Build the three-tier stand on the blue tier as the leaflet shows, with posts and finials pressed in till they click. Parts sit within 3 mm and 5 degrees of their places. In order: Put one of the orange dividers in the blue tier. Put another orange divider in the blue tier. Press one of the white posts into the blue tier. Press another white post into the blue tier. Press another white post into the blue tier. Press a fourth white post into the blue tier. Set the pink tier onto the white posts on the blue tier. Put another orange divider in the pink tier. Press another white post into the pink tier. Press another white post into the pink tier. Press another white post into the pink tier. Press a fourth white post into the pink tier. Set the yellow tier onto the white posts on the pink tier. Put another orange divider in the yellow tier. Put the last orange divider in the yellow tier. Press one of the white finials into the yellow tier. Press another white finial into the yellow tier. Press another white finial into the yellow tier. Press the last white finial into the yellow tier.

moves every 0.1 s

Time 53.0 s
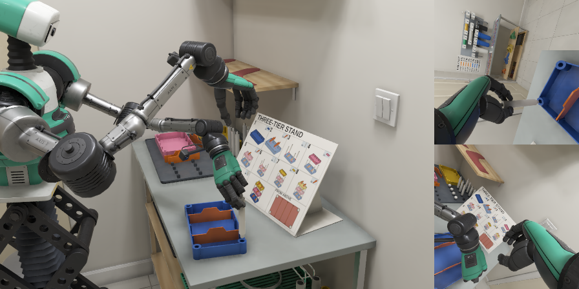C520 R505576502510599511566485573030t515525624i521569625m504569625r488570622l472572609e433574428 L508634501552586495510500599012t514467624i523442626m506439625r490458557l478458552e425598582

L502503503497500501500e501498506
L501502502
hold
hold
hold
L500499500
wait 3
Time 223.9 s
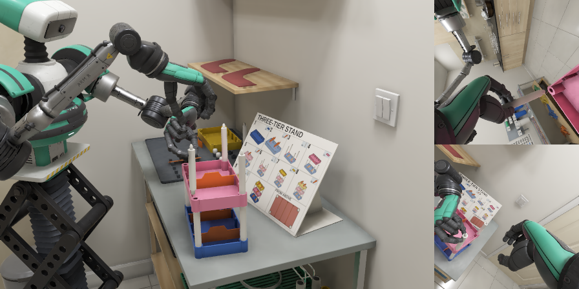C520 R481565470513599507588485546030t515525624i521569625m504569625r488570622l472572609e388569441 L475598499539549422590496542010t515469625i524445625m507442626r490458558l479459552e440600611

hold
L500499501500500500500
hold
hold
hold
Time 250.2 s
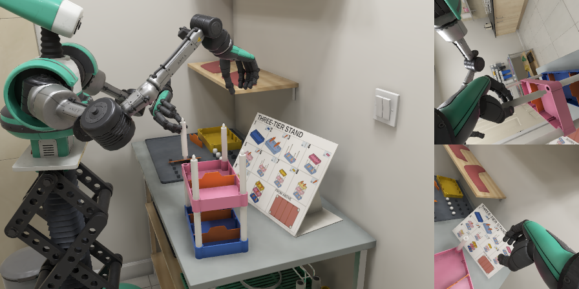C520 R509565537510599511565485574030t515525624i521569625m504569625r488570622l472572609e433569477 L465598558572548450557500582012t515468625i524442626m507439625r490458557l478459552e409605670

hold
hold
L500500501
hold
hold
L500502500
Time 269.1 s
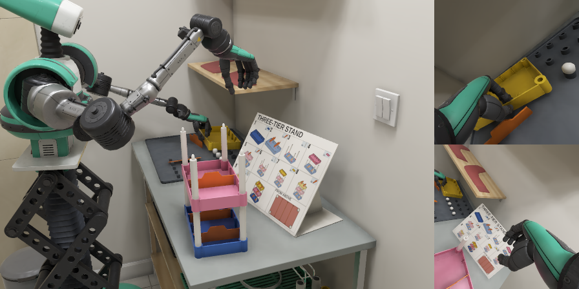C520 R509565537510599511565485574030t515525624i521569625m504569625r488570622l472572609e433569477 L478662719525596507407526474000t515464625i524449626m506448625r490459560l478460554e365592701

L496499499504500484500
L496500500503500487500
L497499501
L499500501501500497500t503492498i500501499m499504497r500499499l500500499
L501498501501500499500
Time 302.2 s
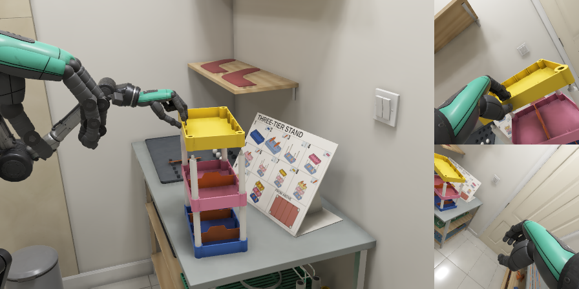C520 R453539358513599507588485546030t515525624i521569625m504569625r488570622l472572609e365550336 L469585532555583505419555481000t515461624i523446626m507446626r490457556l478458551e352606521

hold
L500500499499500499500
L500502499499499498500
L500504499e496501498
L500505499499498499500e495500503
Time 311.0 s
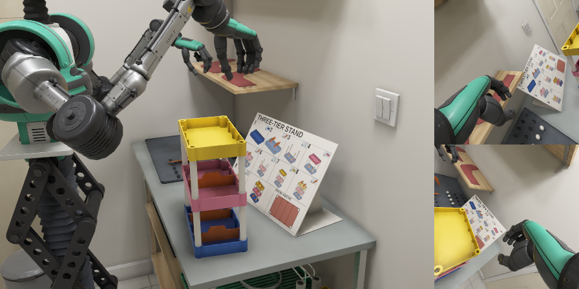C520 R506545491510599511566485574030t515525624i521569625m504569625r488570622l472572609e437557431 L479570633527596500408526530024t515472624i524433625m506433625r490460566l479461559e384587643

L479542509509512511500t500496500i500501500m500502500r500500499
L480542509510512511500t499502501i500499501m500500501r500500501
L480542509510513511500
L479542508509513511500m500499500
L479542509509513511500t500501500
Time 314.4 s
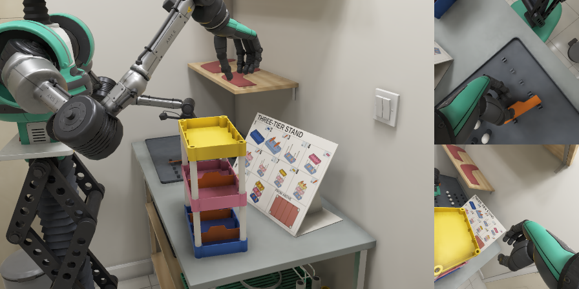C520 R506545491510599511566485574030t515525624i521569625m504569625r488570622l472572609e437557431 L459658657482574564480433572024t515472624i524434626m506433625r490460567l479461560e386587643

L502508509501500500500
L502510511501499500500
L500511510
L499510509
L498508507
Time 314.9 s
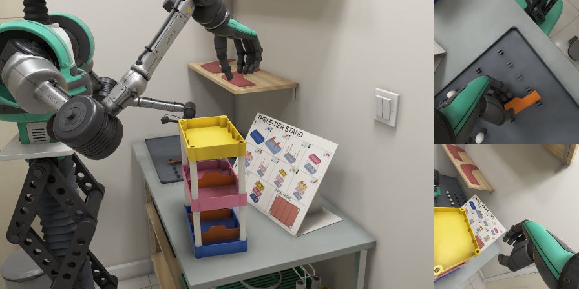C520 R506545491510599511566485574030t515525624i521569625m504569625r488570622l472572609e437557431 L460663662481574565479433571024t515472624i524434626m506433625r490460567l479461560e388587642

L498506506
hold
hold
hold
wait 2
L499500502
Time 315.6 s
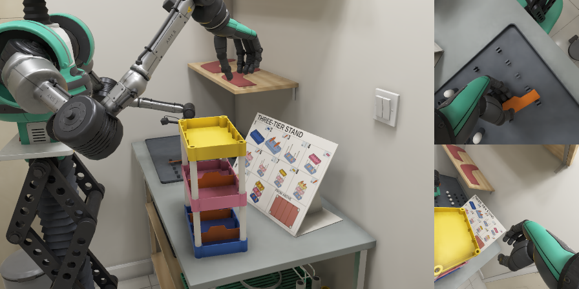C520 R506545491510599511566485574030t515525624i521569625m504569625r488570622l472572609e437557431 L459665664482574565479433571024t515472624i524434626m506433625r490460567l479461560e388588642

L499500503500501500500
L499499505
L499498505499501500500
L499497504
L499496503500501500500
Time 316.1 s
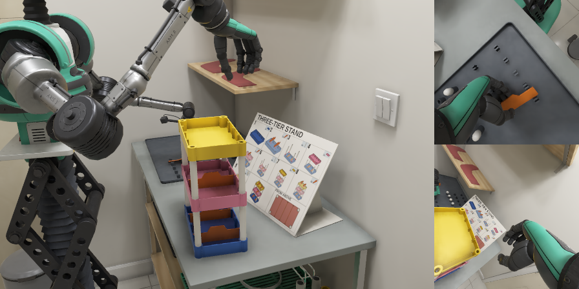C520 R506545491510599511566485574030t515525624i521569625m504569625r488570622l472572609e437557431 L459664666483574565480433572024t515472624i524434626m506433625r490460567l479461560e388587642

L499496503
L499496502
hold
hold
hold
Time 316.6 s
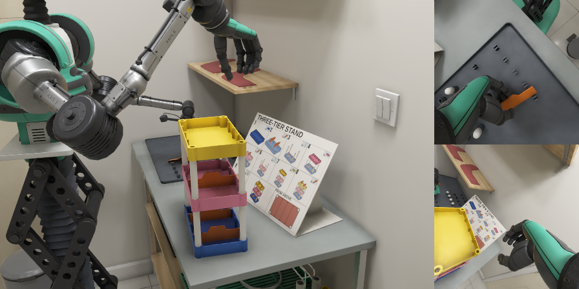C520 R506545491510599511566485574030t515525624i521569625m504569625r488570622l472572609e437557431 L458663667483574565481433572024t515472624i524434626m506433625r490460567l479461560e387586643

Lt500495500i500507499m500505500
hold
Lt500495500i500506500m500505500
Lt500495500i500504500m500505500
Lt500496500i500504500m500505500
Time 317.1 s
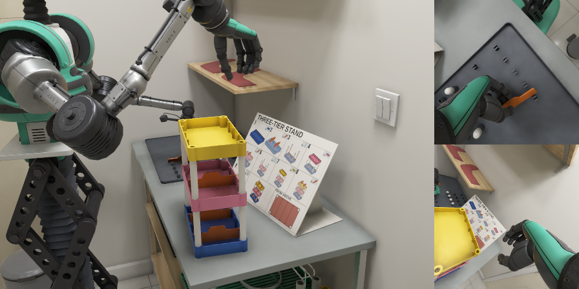C520 R506545491510599511566485574030t515525624i521569625m504569625r488570622l472572609e437557431 L458663667483574565481433572010t515466625i524441625m506440625r490460567l479461560e387586643

Lt500496500i500506500m500505500
Lt500495500i500505500m500505500
Lt500495500i500505500m500505500
Lt500495500i500504500m500505500
Lt500497499i499503499m500501499r500500499
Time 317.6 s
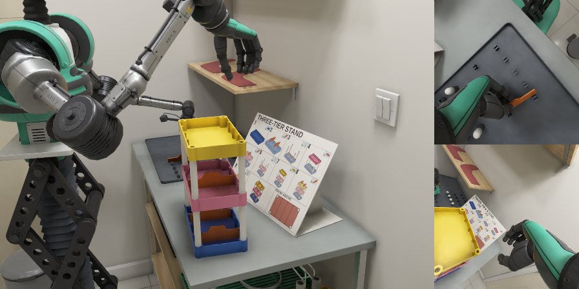C520 R506545491510599511566485574030t515525624i521569625m504569625r488570622l472572609e437557431 L459663667483574565481433572000t515462625i524447626m506447626r490460567l479461560e387586643

Lt501492497i499504498m500502498r500500498l500500498
L500500501t501489495i498505497m500503497r500500497
Lr500500497l501500497
Lt501490497i498507498m499504499r500500497
Li499507498m499504499r500500497l501499497
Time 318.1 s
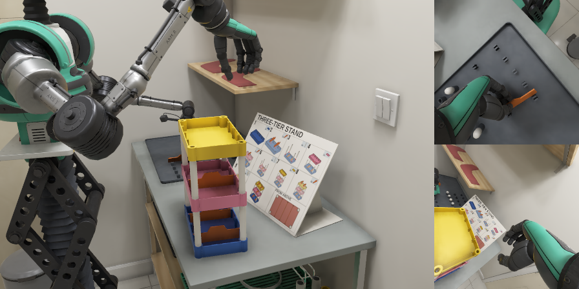C520 R506545491510599511566485574030t515525624i521569625m504569625r488570622l472572609e437557431 L459663667483574565481433572000t515461624i523447625m507447625r490460563l479461557e387586643

Lr500500497
hold
R500496500 L500498500t501489496r500500497l500500498
R499490500 L500496499
R498481499 L500492498
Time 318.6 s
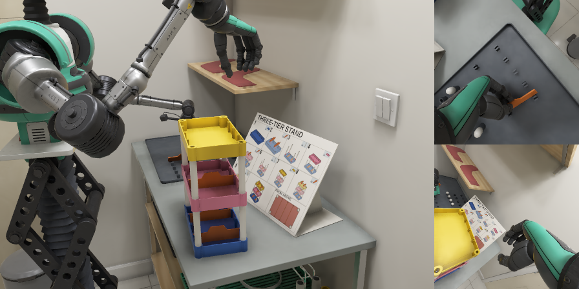C520 R506544491510599511566485574030t515525624i521569625m504569625r488570622l472572609e437556431 L459662667483574565481433572000t515461624i524447626m506447625r490460559l479460553e387586643

R498472499 L500487497r500499498l500499498
R498470499 L501480497
R498476500 L501476497
R498485500 L501472493499500500500r499499499l500499499
L499470484496500500500e493497504
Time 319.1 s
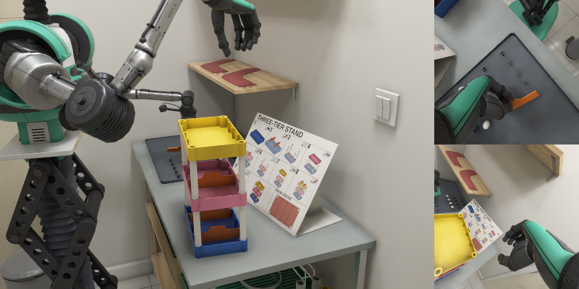C520 R505532491510599511566485574030t515525624i521569625m504569625r488570622l472572609e442550434 L459650664483575564481434572000t515461624i524448626m506447625r490459557l478458551e385584646

L497468473493501499500
L495468463491501498500r500498499
L494467457490501498500
L494467454488501498500
L494467453488501498500
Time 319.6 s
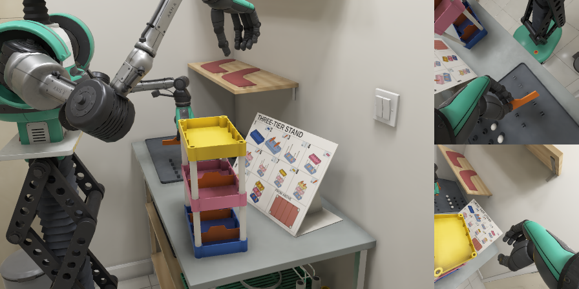C520 R505532491510599511566485574030t515525624i521569625m504569625r488570622l472572609e442550434 L456634642488586550480448583000t515461624i524448626m506447625r490457556l478458551e379583648

L494468453488501499500
L494468453488502499500
L495468453487502498500
L495468453487501498500e502503497
L494468453488501498500e504499500
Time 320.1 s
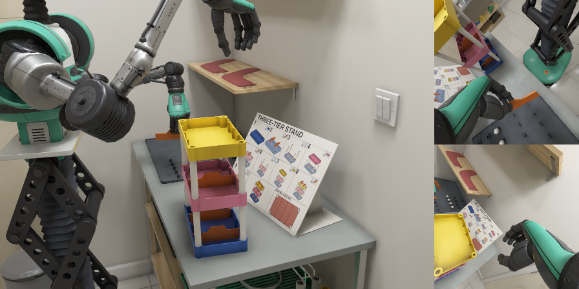C520 R505532491510599511566485573030t515525624i521569625m504569625r488570622l472572609e442550434 L454618618493595532482467593000t515461624i524448626m506447625r490457556l478458551e378585646

R500499500 L494468453488501498500
L494468453488501498500
L497467454488501498500e513500499
L500466455490502498500e520497499
L505464457493501499500e530498494
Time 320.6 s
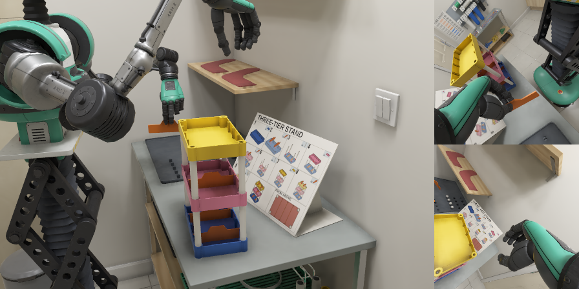C520 R505531491510599511566485573030t515525624i521569625m504569625r488570622l472572609e442550434 L452603596497599515483484597000t515461624i524448626m506446625r490457556l478458551e384585645

L510461458495501500500e541493493
L515459460e549484495
L517459462e550480494
L517459462e550476491
L516459462e548476485
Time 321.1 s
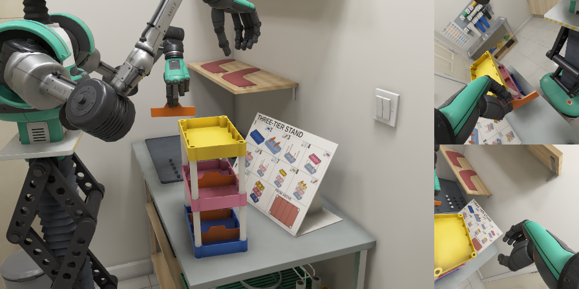C520 R506531491510599511566485573030t515525624i521569625m504569625r488570622l472572609e442550434 L459583575497599512484488598000t515461624i524448626m506446625r490457556l478458551e408577641

L516458462499500499500e546472483
L516458462e543472478
L516458462e540468477
L516459462t502490497m500505498e537465475
L516459462498500500500e533466471
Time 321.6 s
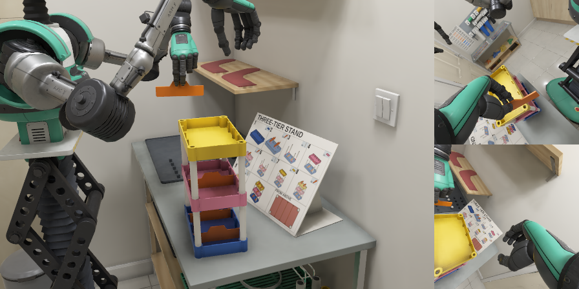C520 R505532491510599511566485573030t515525624i521569625m504569625r488570622l472572609e442550434 L468560554498599511484488598000t515461624i524448626m506446625r490457556l478458551e431561630

L516459462
L516466462
L517481463
L518501464
L520521465e507493482
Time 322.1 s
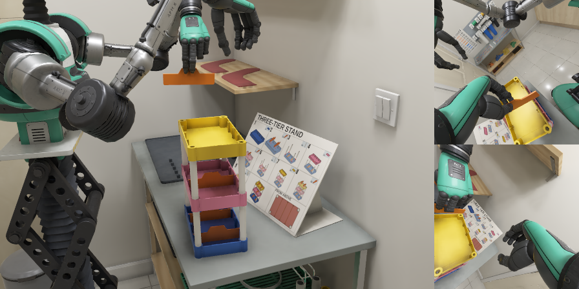C520 R505531490510599511566485573030t515525624i521569625m504569625r488570622l472572609e442550434 L477550535497599510484489598000t515461624i524448626m506447625r490457556l478458551e443549613

L521535466e504492491
L523542467e503498488
L522543468
L521542467
L517536472
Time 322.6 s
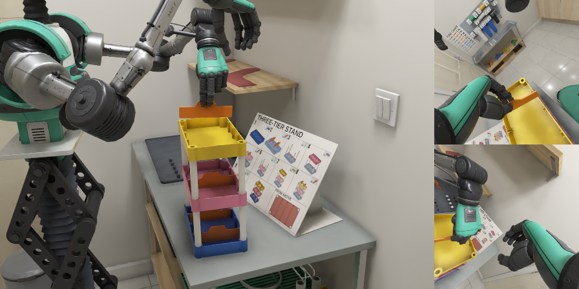C520 R505532491510599511566485574030t515525624i521569625m504569625r488570622l472572609e442550434 L489570518497599510484489598000t515461624i524448626m506447625r490457556l478458551e445549603

L513526480
L508516489
hold
L500502500
hold
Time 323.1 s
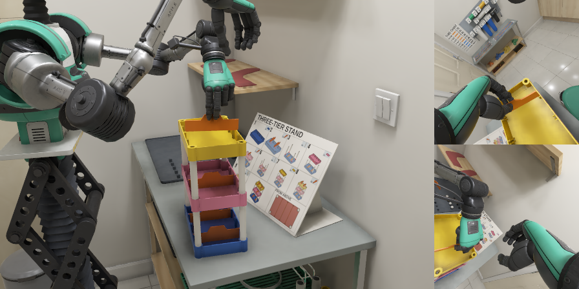C520 R505531491510599511566485573030t515525624i521569625m504569625r488570622l472572609e442550434 L491576514498599510484490598000t515461624i524448626m506447625r490457556l478458551e445551598

hold
hold
L500500501498499499500
L500500502496498498500
L500501504493496497500
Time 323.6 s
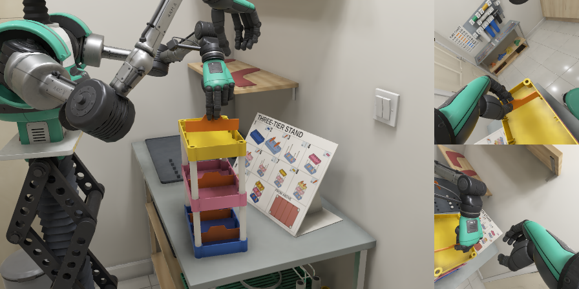C520 R505532490510599511566485573030t515525624i521569625m504569625r488570622l472572609e442550434 L492576514500600506482494598000t515461624i524448626m506447625r490457556l478458551e445552599

L499502506491495496500
L499502505492496496500
L500501503494497497500
L500500501
hold
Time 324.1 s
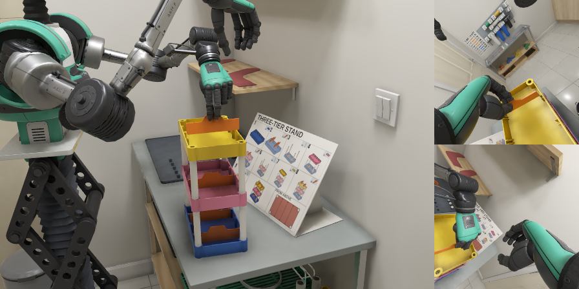C520 R505531491510599511566485573030t515525624i521569625m504569625r488570622l472572609e442550434 L491577515505600496476505597000t515461624i524448626m506447625r490457556l478458551e442558606

hold
hold
hold
L499499500500500498500
L498500500500500496500
L497502500501500495500
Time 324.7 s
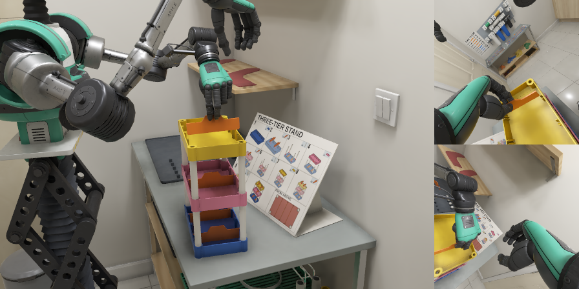C520 R505531491510599511566485573030t515525624i521569625m504569625r488570622l472572609e442550434 L491577515507600496477506597000t515461624i524448626m506447625r490457556l478458551e442558607

L497503500501500496500
L499505500
L499507500500500499500
R500500500 L499506500
L498504500
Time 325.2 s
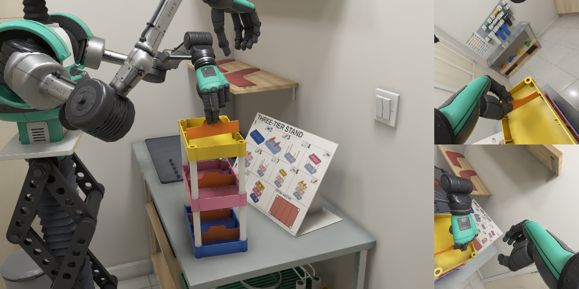C520 R505532491510599511566485573030t515525624i521569625m504569625r488570622l472572609e442550434 L491580515511599497477506597000t515461624i524448626m506447625r490457556l478458551e441559608

L497503500500500501500
L498503500499500502500
L500504500499500503500
L501505500499500503500
L502506500500500503500
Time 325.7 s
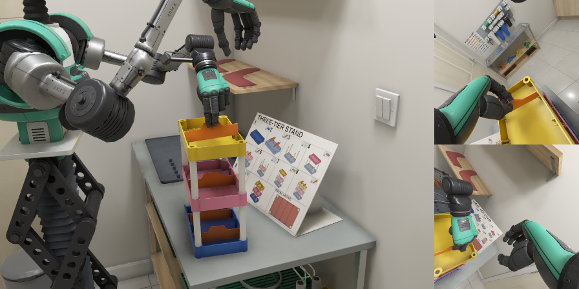C520 R505532491510599511566485573030t515525624i521569625m504569625r488570622l472572609e442550434 L490582515508600496477506597000t515461624i524448626m506447625r490457556l478458551e440561608

L502507500500500503500t503490497i498507497m499505497
L501509500500500503500
L501511501499500502500
L501512501
L501511501
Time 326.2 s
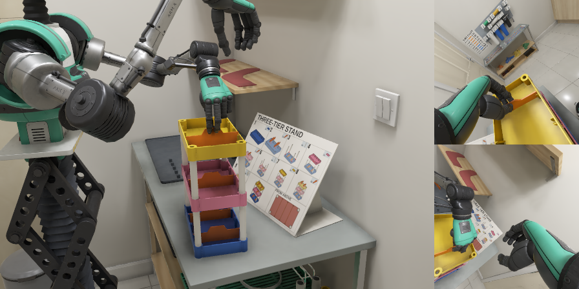C520 R505532491510599511566485573030t515525624i521569625m504569625r488570622l472572609e442550434 L491587515504600495477506597000t515461625i524448625m506447625r490457556l478458551e440563607

L500507500
hold
hold
L500499500t501495499i499503499m500502499
L500498500t501500500i500500501m500501500
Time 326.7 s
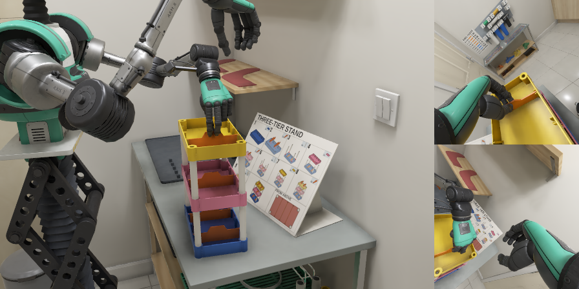C520 R505532491510599511566485573030t515525624i521569625m504569625r488570622l472572609e442550434 L491588515504600495477506597000t515462625i524448626m506447625r490457556l478458551e440563607

Lt500501500i500499500m500499500
Lt500502500i500499500m500498500
Lt500502500i500495500m500498500
Lt500502500i499499499m500497500
Lt500507499i501487499m500493500r500501504l500501503
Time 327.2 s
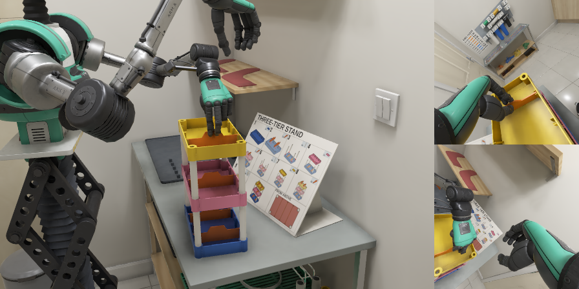C520 R505532491510599511566485573030t515525624i521569625m504569625r488570622l472572609e442550434 L491588515504600495477506597004t515465625i523448626m506444625r490457556l478458551e440563607

L500498501t500505500i501488500
L500495501t500499500i502491500m501500500r500502507l501502506
L500488501t500499500i500497499m500499500l500501503
L500480501t500505500i500495499m500493500r500499503l500500503e504488502
L499476508499497499500t500509499i499493499m500490500r500500502l500500502
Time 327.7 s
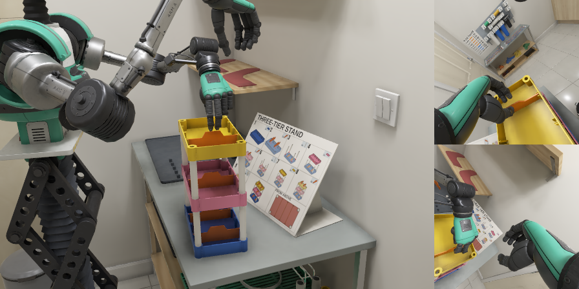C520 R505532491510599511566485573030t515525624i521569625m504569625r488570622l472572609e442550434 L491582516504600495476506597020t515470625i524435625m506436625r490459563l478460557e440561608

L499477517499493499500t500507500r500500502
L500483529498488498500r500501503
L500489538497484497500r500501501l501500501
L500493543496482496500r500501501
L500494544496482496500l500501501
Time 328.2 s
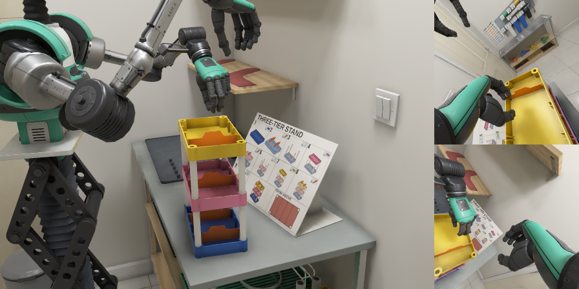C520 R505532491510599511566485573030t515525624i521569625m504569625r488570622l472572609e442550434 L491575532511599491454513588030t515475625i523431625m506430625r490460566l479460559e435561622

L500494544496482496500l500501501
L500495543496482497500
L500494543496482497500
L500494543497482496500
L500494544497482496500
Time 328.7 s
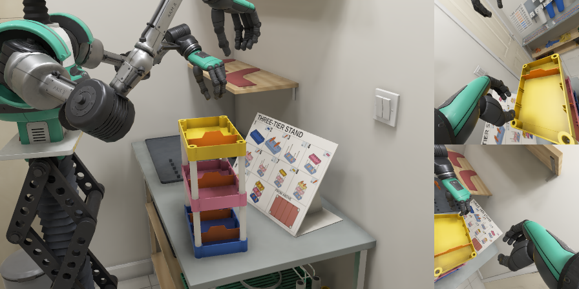C520 R505532491510599511566485573030t515525624i521569625m504569625r488570622l472572609e442550434 L491572555522597489430523567030t515475625i523431625m506430625r490460566l478461560e422563640

L500495543496482496500
L500501541496483497500
L500510537497485497500
L500524531498487498500e471500518
L500537526498489498500
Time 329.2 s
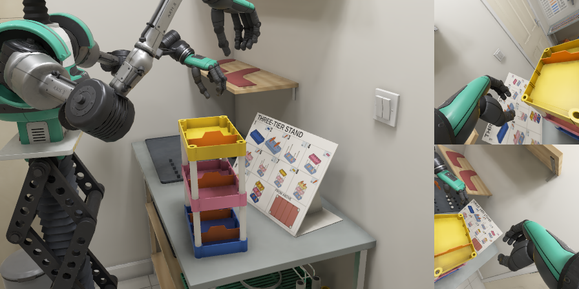C520 R505532491510599511566485573030t515525624i521569625m504569625r488570622l472572609e442550434 L491577573530595490416531545030t515475625i523430625m506430625r490460566l478461560e406563652

L500547523498490498500
L500550521499491498500
L500551521499492498500
L500551521498491498500
L499551521498491498500
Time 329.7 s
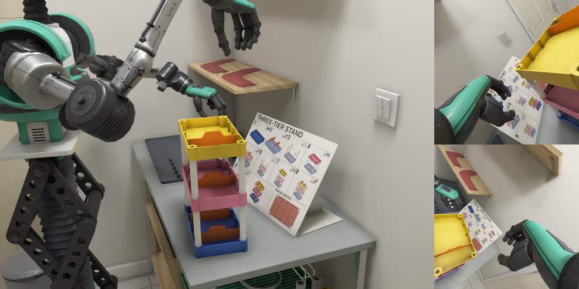C520 R505532491510599511566485573030t515525624i521569625m504569625r488570622l472572609e442550434 L491603584534594491411535530030t515475625i523430625m506430625r490460566l478461560e392568655

L499551521499491498500
L500549520499491498500
L500547519498492498500
L499538516499493498500
L499527511499495499500
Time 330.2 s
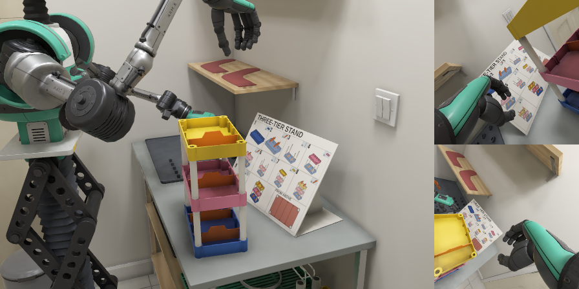C520 R505532491510599511566485573030t515525624i521569625m504569625r488570622l472572609e442550434 L491626594538592493409539517030t515475625i523430625m506430625r490460566l479461560e384576652

L500514506
L500505502
hold
hold
hold
B499503500
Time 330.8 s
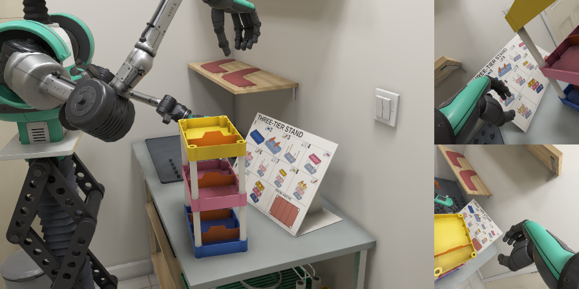C520 R505532491510599511566485573030t515525624i521569625m504569625r488570622l472572609e442550434 L491628595538592493409539516030t515475625i523430625m506430625r490460566l479461560e383578651

B497511500
B494520500
L499500504 B492529500
B490536500
B488542499
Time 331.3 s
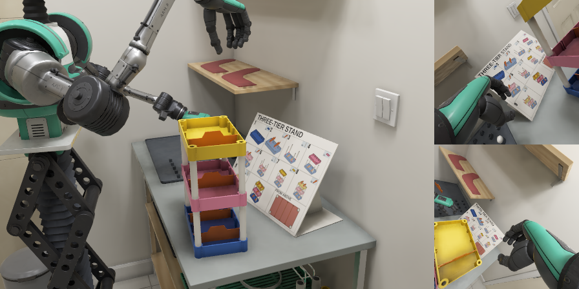C520 R500532503510599511566485573030t515525624i521569625m504569625r488570622l472572609e438550445 L486628607538592494409539516030t515475625i523430625m506430625r490460566l479461560e378578661

B486545499
B486546499
B487545500
B488542500
B490536499
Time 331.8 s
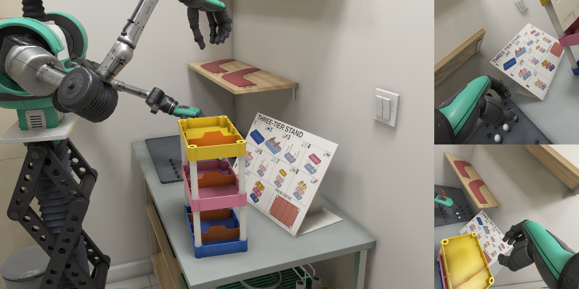C520 R490531525510599511566485573030t515525624i521569625m504569625r488570622l472572609e428550466 L476628629538592493409539516030t515475625i523430625m506430625r490460566l478461560e368578683

B492529499
B494520500
B496511500
hold
hold
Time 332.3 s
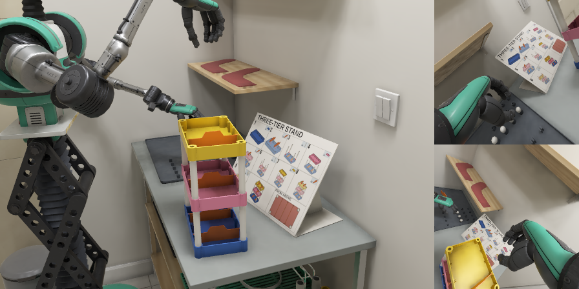C520 R487531531510599511566485573030t515525624i521569625m504569625r488570622l472572609e423550475 L473628635538592493409539516030t515475625i523430625m506430625r490460566l479461560e365578692

hold
hold
hold
hold
hold
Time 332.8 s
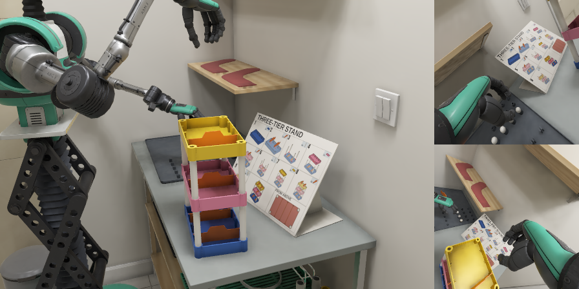C520 R487531531510599511566485573030t515525624i521569625m504569625r488570622l472572609e423550475 L473628635538592493409539516030t515475625i523430625m506430625r490460566l479461560e365578692

hold
hold
hold
L497500508500498501500t500495500i500503500m500504500
L494501517500497502500t500494500i500504500m500505500
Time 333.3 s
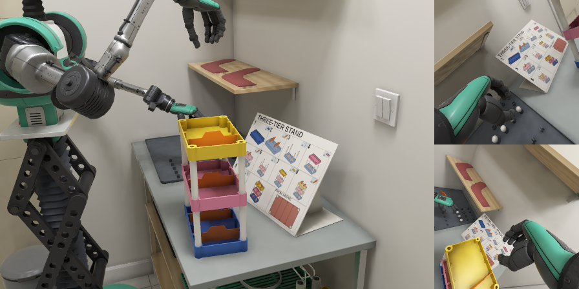C520 R487532531510599511566485573030t515525624i521569625m504569625r488570622l472572609e423550475 L473628637538593494409538514026t515473625i523432625m506432625r490460566l479461560e364578692

L489503530499494504500i500504500m500505500
L486504541499491505500i500504500m500504500
L484504549499490506500t500497499i500501500m500502500
L483504551499490507500t501492498i500503500m500504499r500499498l500500498
L482504551499489507500t500499500i501500500m500501500r500499500l501500500
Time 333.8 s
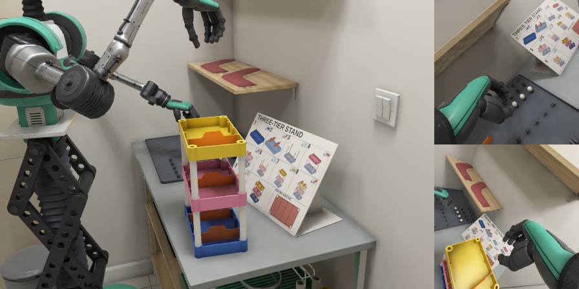C520 R487532531510599511566485573030t515525624i521569625m504569625r488570622l472572609e424550475 L464630659529596497404529499013t515465623i523437625m506438625r490460565l478461559e357567699

L483505551500489507500t500502500i500501500
L486506551500489507500m500499500r500500501l500500501
L491508551499490507500m500499500
L497513551499490507500
L504517551499490507500
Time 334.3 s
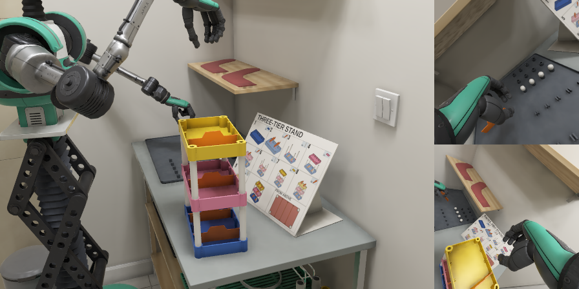C520 R487532531510599511566485573030t515525624i521569625m504569625r488570622l472572609e423550475 L459636686517599500403517481017t515469624i523437625m506437625r490459566l478461560e354555703

L508520550499490507500
L510520549499490506500
L511521549500490506500
L511521549500490506500e520516493
L510520548500491506500
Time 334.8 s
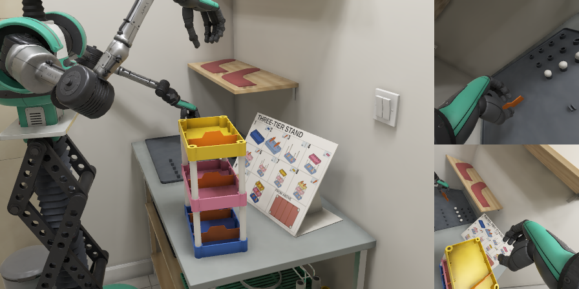C520 R487531531510599511566485573030t515525624i521569625m504569625r488570622l472572609e424550475 L463645709507600500407507465017t515469624i523437625m506437625r490459566l478461560e361562701

L510518544500492506500
L507514533500493505500
L505509522500495503500
L502505512
hold
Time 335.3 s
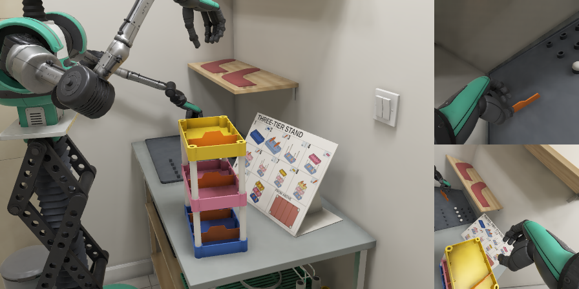C520 R487532531510599511566485573030t515525624i521569625m504569625r488570622l472572609e424550475 L467652725500600500410500456017t515469624i523437625m506437625r490459566l478461560e370568697

hold
hold
hold
L500505500
L499510500
